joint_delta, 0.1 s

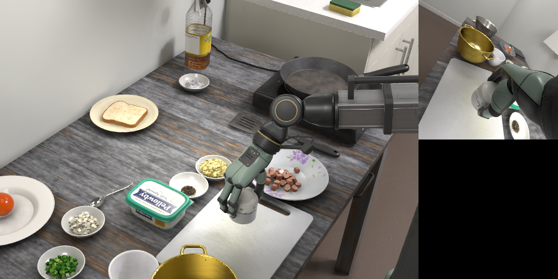R joints 67 80 66 74 31 -56 -59, 368 -515 103, 0 -1 -100, 94 -35 0, 56, tips 15 10 125, 24 81 126, 6 82 125, -10 42 56. Torso joints 652. Camera 1225 -100 970, -69 -41 -59, -54 84 5

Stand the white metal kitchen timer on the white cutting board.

R482473500500517514465485t501512499i499493500m500495499r500500501
